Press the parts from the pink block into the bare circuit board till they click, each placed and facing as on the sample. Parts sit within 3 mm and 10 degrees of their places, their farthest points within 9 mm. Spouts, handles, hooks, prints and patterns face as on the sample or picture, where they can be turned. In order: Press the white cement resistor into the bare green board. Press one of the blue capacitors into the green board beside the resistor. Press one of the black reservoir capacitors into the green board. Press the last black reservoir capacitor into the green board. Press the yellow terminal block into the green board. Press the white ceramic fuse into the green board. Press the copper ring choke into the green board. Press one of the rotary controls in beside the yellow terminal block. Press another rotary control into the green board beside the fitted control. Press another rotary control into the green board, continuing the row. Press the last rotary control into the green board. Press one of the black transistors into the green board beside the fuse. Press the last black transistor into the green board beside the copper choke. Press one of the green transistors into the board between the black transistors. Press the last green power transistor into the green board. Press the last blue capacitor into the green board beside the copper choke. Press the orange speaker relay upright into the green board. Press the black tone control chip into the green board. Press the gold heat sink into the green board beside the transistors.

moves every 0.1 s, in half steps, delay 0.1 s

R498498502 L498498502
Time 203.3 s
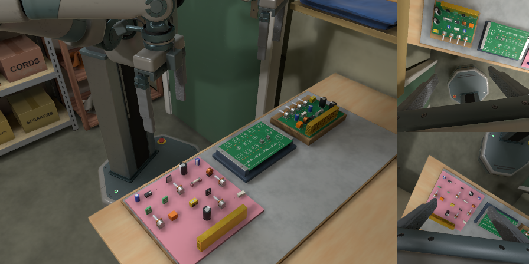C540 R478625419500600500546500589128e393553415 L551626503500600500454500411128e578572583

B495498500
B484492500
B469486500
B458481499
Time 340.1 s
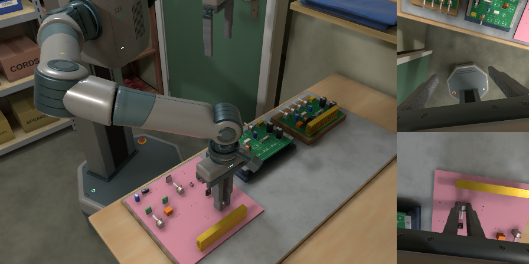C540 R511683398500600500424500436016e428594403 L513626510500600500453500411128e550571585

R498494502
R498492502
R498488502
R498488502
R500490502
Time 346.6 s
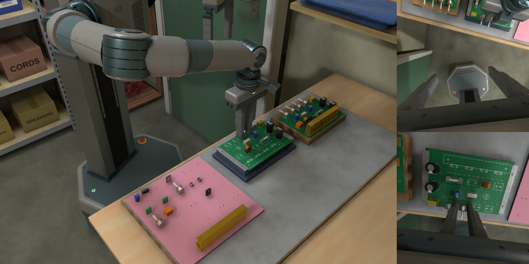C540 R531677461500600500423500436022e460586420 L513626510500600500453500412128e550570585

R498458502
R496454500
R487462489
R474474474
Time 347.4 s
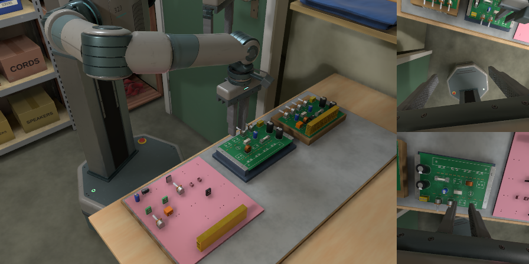C540 R523668453500600500424500436029e451582415 L513626510500600500453500412128e550570585

R387498380e365510438
R383500376e359518442
R383502376e358524450
R385508380e363528460
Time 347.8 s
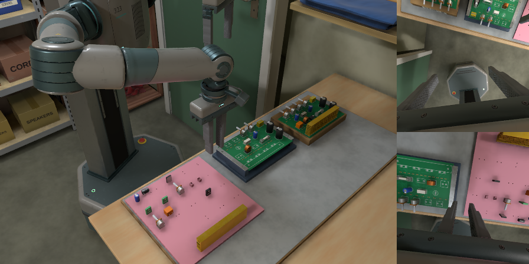C540 R503668431501600500423500436029e424584403 L513626510500600500453500411128e550570585

R396524391e382532471
R411536406
R431542429
R450536450
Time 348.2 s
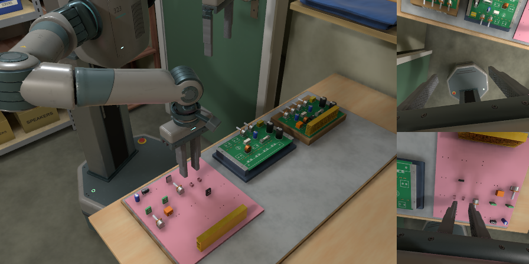C540 R487673414500600500424500436029e405589399 L513626510500600500453500411128e550570585

R470524470
hold
hold
hold
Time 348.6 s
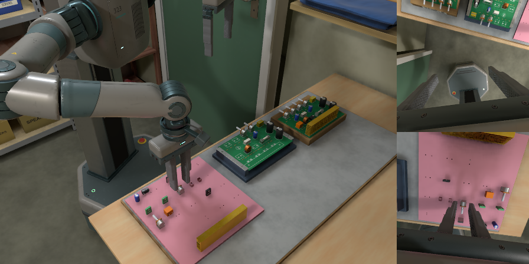C540 R484677410500600500424500436029e401591398 L513626510500600500453500411128e550570585

R498498502
hold
R498504502
R498514502
R500524502
R500530502
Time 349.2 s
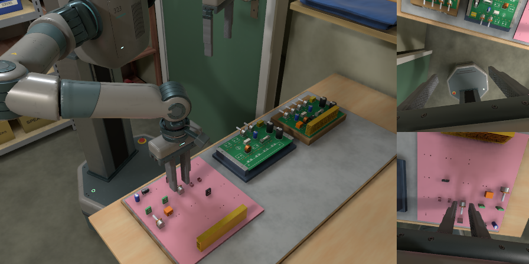C540 R483678410500600500423500436029e401592398 L513626510500600500453500411128e550570585

R500528502
R498520502
R500512502
R498504502
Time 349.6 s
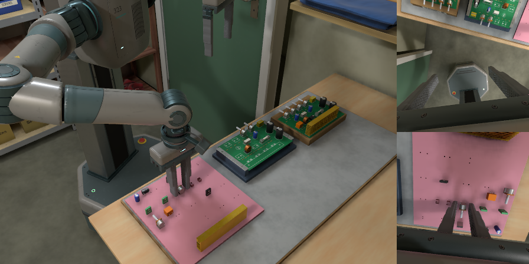C540 R483683410500600500424500436029e402594398 L513626510500600500453500411128e550570585

hold
hold
R500498502500500500471
hold
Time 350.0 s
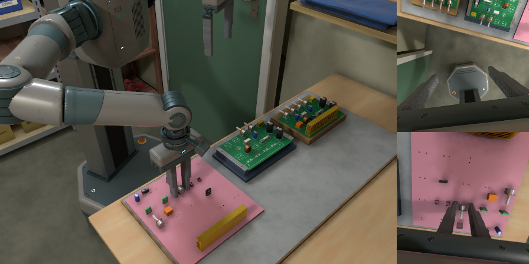C540 R483683410500600500424500436029e402594398 L513626510500600500453500412128e550570585

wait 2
R498496502
R498494502
R498490502
R498488504
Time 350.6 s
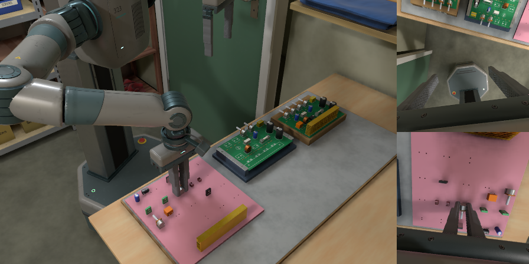C540 R483683410500600500424500436016e402594398 L513626510500600500453500411128e550570585

R498488504
hold
R500494502
hold
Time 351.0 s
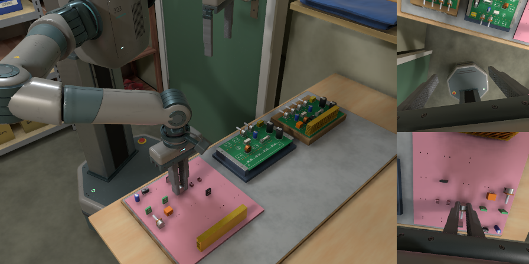C540 R483682410500600500423500436016e402594398 L513626510500600500453500411128e550570585

hold
hold
R509486513
R520472527e526482504
R537452545e547468509
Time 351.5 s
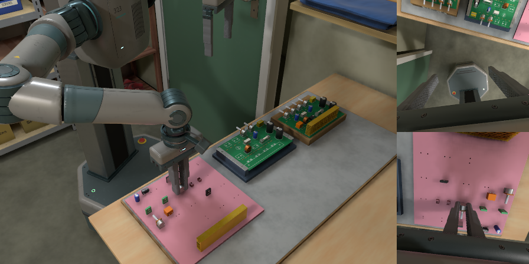C540 R484681411500600500423500436016e403593398 L513626510500600500453500411128e550570585

R553436562
R570432583
R584438600
R595456613
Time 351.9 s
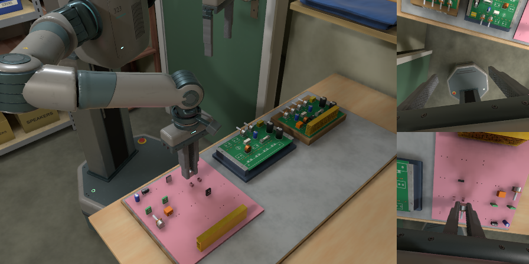C540 R493672421500600500423500436016e415586401 L513626510500600500453500411128e550570585

R601472619e633470542
R601486619e634478548
R597494615e626480553
R586498606
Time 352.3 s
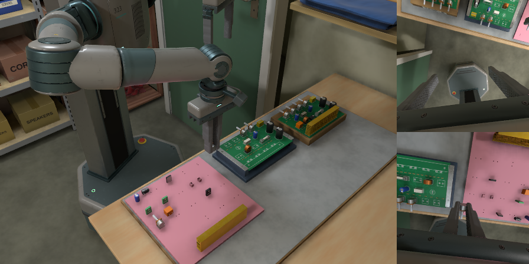C540 R510667439499600500424499436016e436582408 L513626510500600500453500411128e550570585

R575500591
R557504570
R542508551
R524508530
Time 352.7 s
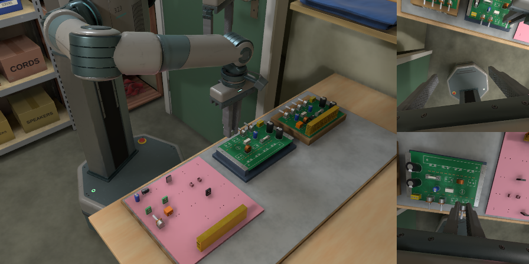C540 R522668453499600500424499436016e450581415 L513626510500600500453500412128e550570585

hold
R502500506500500498500
hold
R498498502
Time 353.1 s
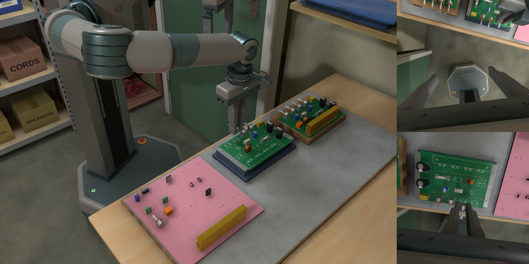C540 R524669456500600500423500436016e451581416 L513626510500600500453500412128e550570585

hold
R498502502
R498510502
R498520500
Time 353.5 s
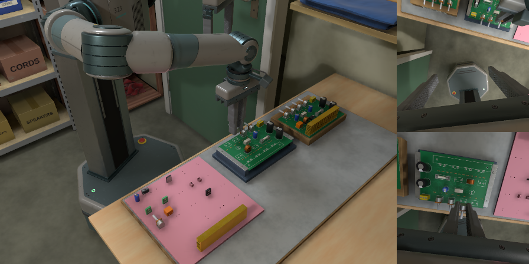C540 R524669456500600500423500436016e451582416 L513626510500600500453500411128e550570585

R498526500
R498526500
R500522502
R500516502
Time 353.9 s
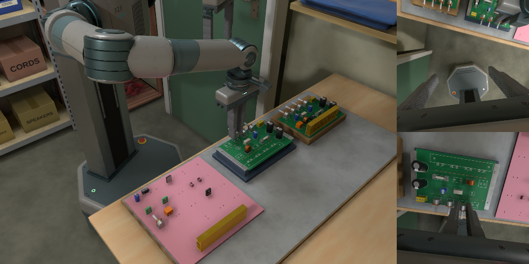C540 R524674456500600500423500436016e452584415 L513626510500600500453500411128e550570585

R500512502
R498508502
R498508502
R498506502
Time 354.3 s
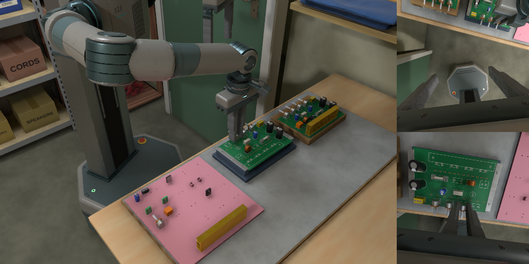C540 R524676456500600500423500436016e452585415 L513626510500600500453500411128e550570585

hold
hold
R498508502
R498514502
R498520502
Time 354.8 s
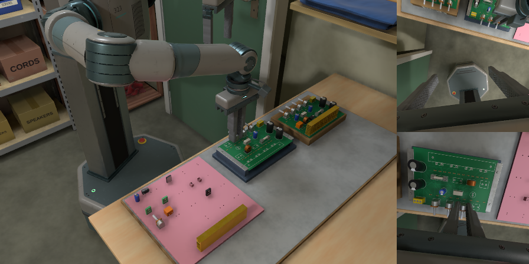C540 R524676456500600500423500436016e453586415 L513626510500600500453500412128e550570585

R498524502
R498526502
R498528502
R498530502
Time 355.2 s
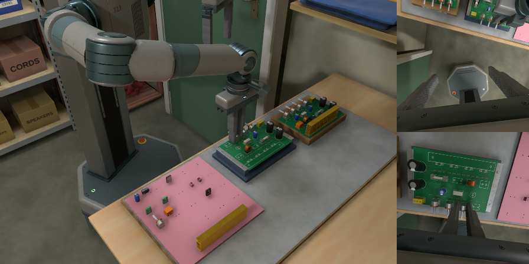C540 R524676456500600500423500436016e453586415 L512626510500600500453500412128e550570585

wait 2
R498516502
R498506502
R498502502
R498500502500500500510
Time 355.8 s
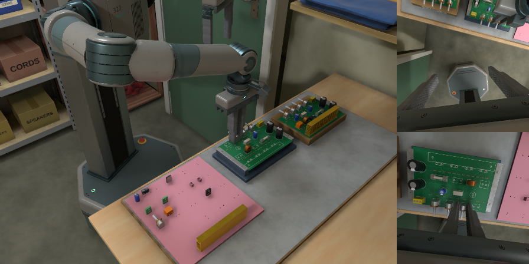C540 R524676456500600500423500436016e453586415 L513626510500600500453500411128e550571585

R498500502500500500506
R498494502
R498484502
R498472502
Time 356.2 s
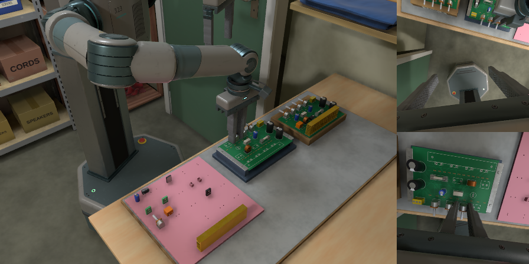C540 R524677456500600500423500436022e453586415 L513626510500600500453500411128e550570585

R498462502
R498454500e496474504
R491460491
R482472479
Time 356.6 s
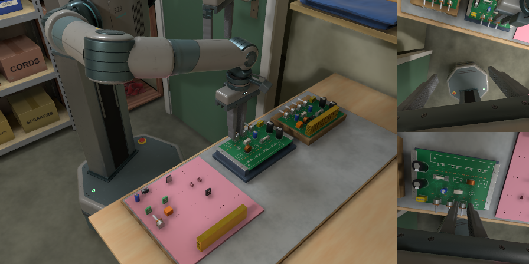C540 R524671456500600500423500436022e451582415 L513626510500600500453500412128e550570585

R467486458
R453492437
R437496412
R424498395500500500507
